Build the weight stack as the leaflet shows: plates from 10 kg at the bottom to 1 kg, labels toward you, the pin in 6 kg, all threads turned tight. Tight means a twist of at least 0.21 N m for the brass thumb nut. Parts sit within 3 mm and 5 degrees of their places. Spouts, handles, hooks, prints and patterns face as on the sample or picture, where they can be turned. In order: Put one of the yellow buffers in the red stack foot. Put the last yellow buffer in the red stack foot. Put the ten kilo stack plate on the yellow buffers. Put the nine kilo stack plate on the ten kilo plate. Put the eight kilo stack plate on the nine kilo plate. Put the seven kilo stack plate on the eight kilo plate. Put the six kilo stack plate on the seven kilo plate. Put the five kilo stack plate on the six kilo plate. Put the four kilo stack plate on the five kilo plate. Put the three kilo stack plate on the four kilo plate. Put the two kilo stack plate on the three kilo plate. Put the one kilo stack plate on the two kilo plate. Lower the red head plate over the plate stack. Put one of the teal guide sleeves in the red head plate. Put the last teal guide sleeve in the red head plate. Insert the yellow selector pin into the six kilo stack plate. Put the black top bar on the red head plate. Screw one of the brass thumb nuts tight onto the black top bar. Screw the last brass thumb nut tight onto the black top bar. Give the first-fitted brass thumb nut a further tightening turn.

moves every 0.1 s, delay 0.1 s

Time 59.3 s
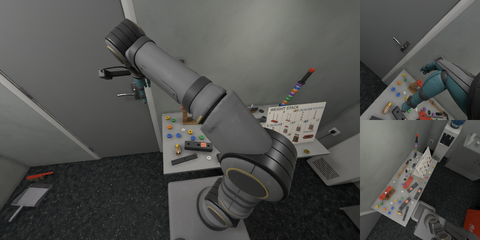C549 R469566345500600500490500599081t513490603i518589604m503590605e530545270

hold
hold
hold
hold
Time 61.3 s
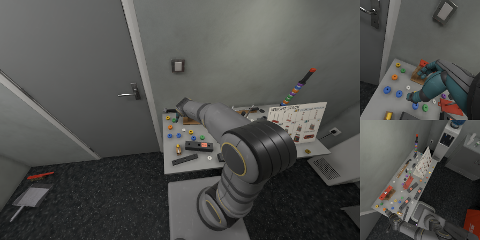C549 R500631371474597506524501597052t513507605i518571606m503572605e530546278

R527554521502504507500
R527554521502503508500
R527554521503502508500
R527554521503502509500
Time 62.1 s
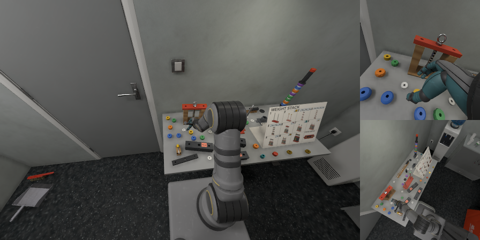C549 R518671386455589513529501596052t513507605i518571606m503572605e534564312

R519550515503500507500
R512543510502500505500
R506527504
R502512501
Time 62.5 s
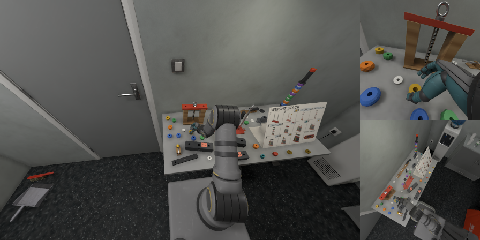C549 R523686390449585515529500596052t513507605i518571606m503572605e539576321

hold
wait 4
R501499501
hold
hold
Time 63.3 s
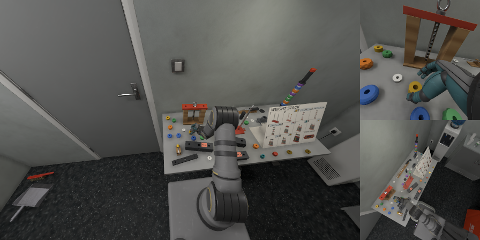C549 R523687390449585516529500596052t513507605i518571606m503572605e539579323

hold
R500506500t500502500i500499500m500497500
R500513501t500504500i500496500m500495500
R500514501t500504500m500495500
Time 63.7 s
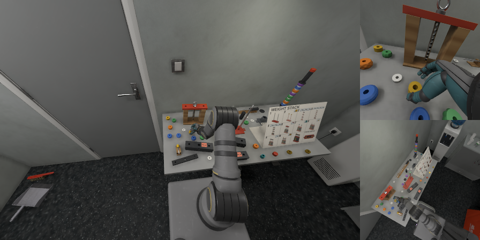C549 R523689390449585515529500596048t513509605i518570606m504569605e539580324

R500511501t500504500i500496500m500495500
R500506500t500504500i500495500m500495500
Rt500504500i500494500m500495500
Rt500504500i500494500m500495500
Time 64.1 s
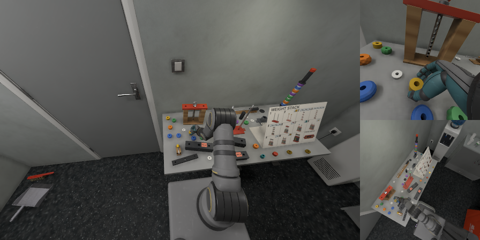C549 R523692390449585516529500596039t513513605i518565606m504564605e539583325

Rt500504500i500493500m500495500
Rt500504500i500493500m500495500
Rt500505500i500493500m500495500
Rt499500500i500498500m500495500
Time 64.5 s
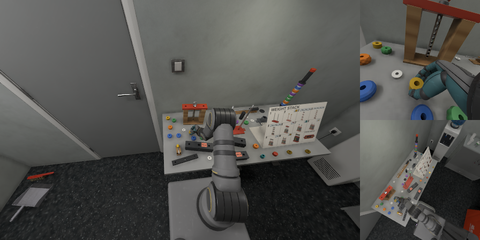C549 R523692390449585516529500596029t513517605i518557606m504558605e539583325

R500499500i500499499m500495500
R500496500t500506499i500494499m500499500
R501491500t501512498i500492498m500500499
R502480500500501500500t501515497i500491498m500499499e497484492
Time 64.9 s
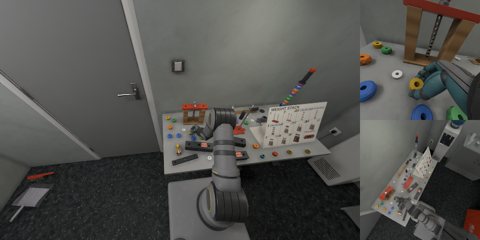C549 R523691390449585515529500596027t513517605i518555606m504557606e539582324

R504470500499503500500t501511498i499493498
R511458498500509500500m500497499
R519450496500515500500
R526446494500519500500
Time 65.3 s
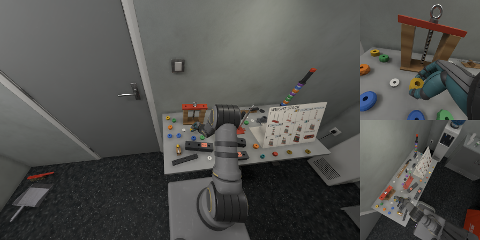C549 R526680390450585519535500594026t513518605i518556606m504557605e538575320

R529445493500520500500t501511498i500492498
R530445494500520500500t501513498i500491498m500496499
R531445495500520500500t502514497i500490497
R533445497500519500500i499490497
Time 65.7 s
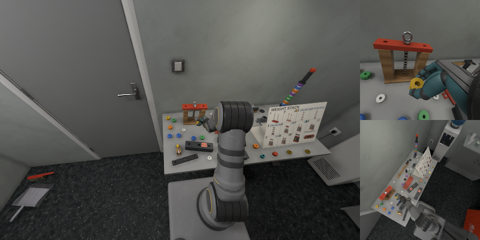C549 R538657388458585532560500580026t513518605i518555606m504557605e535557303

R534446498500517500500
R535447499500515500500
R536448500500514500500
R537449502499513500500
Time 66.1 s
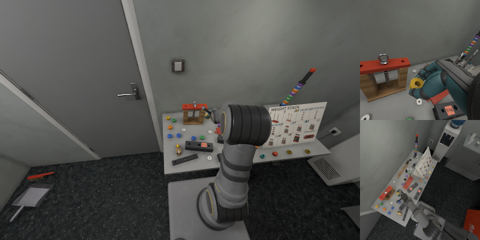C549 R550638387465585540575500566026t513518605i518555606m503557605e535550290

R539449503499512499500
R542452503500511499500
R545456504500510499500
R550463505500509500500
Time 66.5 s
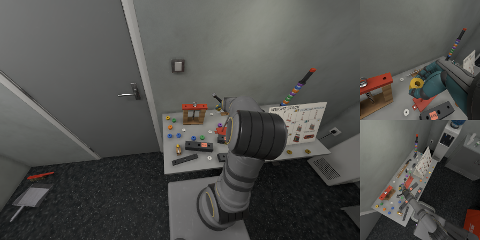C549 R565620388471585544584499555026t513518605i518555606m503557605e536548284

R554470507500508500500
R559481508500507500500
R561490509500505500500
R563499510
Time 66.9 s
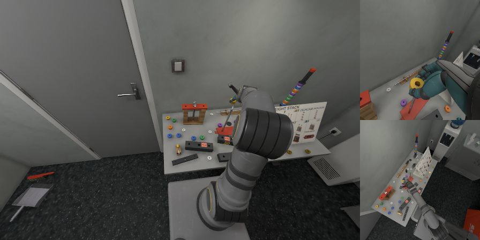C549 R586612390475585546588500547026t513518605i518555606m503557605e541549288

R563506510
R563510510500501500500
R560511510
R551512508
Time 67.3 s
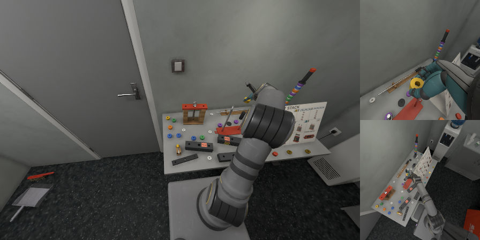C549 R608615394475585546589500546026t513518605i518555606m503557605e552556297

R539512506
R524511504
R512508502
R504505501
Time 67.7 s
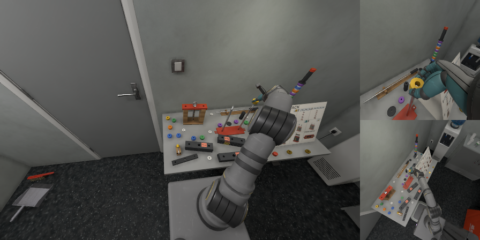C549 R619619395475585546589500546026t513518605i518555606m503557605e560561301

hold
hold
hold
R499504501498500498500
R499508502495500497500
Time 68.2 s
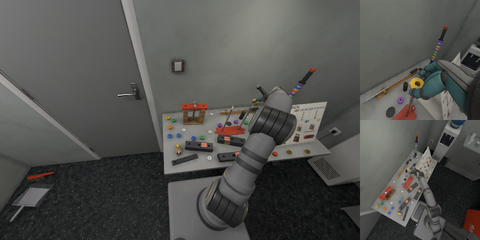C549 R620619395476585547589500546026t513518605i518555606m503557605e560562301

R499515503495500497500t500513497m500496498
R500520502
R500523500
R500525499t501512497i500492498m500497499
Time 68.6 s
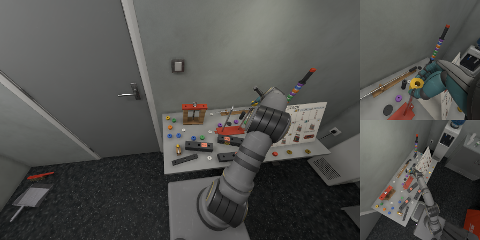C549 R619624396478588542589500546026t513518605i518555606m503557605e559563303

R499534500t501510498i500494498
R499545500
R500555500
R500561500
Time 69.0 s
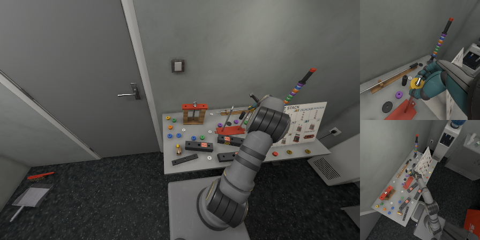C549 R619636396478588542589500546026t513518605i518555605m503557605e562566305

R500564500
R500565500
R500565500
R500564500
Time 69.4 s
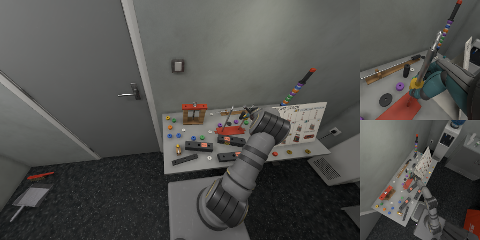C549 R619659396478588542589500546026t513518605i518555605m503557605e570576308

R500562500t501511498i499493498m501497499
R500557500t501513497i499492498
R500544500t501514497i499491498m501496499
R500529500t501512497i499492498m500497499
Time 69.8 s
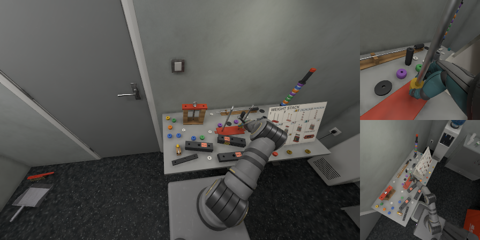C549 R619684396478588542589500546026t513518604i518555605m504557605e579594310

R500514500t501510498i499493498
hold
hold
hold
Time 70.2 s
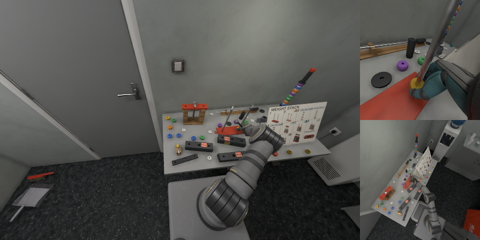C549 R619690396478588542589500546026t513518604i517555606m503557605e580597310

R500499500t500505499i500497499m500499499
R500498501t499500500i500499500m500500501
Rt500499500i500501500m500501500
R500495500t500499500i500502500m500502500
R501487497t500498500i500502500m500502500
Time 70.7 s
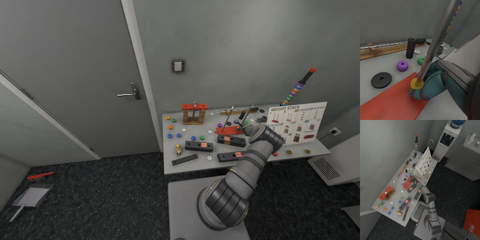C549 R620689396478588542589500546028t512516605i517556606m503558605e580597311

R503476493500502500500t500498500i500503500m500503500
R505463485498506499500t500492500i500511500m500508500
R506452478496511498500t500490500i500513500m500512500
R504445472495515498500t500494500
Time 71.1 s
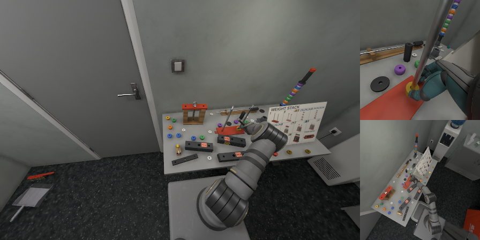C549 R621680392481589542591500542040t512511605i517564606m503564605e575584310

R499442470495517499500
R485445471496516499500
R470451475497513499500
R454465481499507500500
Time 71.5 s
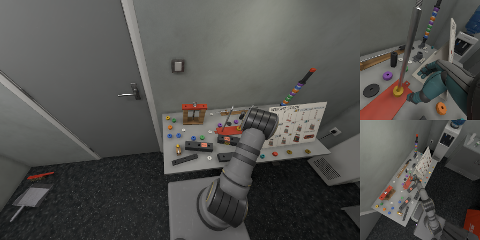C549 R618660382490591540597500524052t512507605i517571606m503571605e552567311

R444479487501501500500
R437492493502497500500
R435500497502495501500
R434503499502493501500
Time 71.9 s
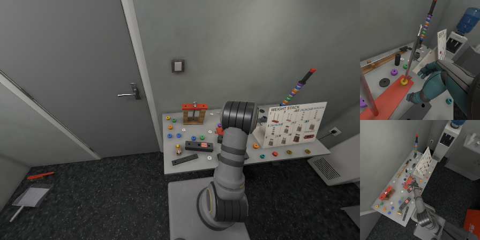C549 R602653378491591542598499522052t512507605i517571606m503572605e539561308

R434503499502493501500
R434503499503493501500
R434503499503493501500
R435503499503493501500
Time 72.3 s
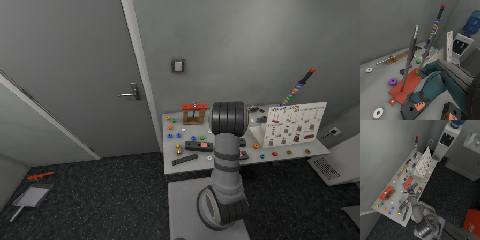C549 R574654378487589544595499531052t512507605i517571606m503572605e528556301

R435503499503493501500e472498487
R435503499503493501500e472500487
R435503499502493502500e473501488
R435502499502493502500e476501488
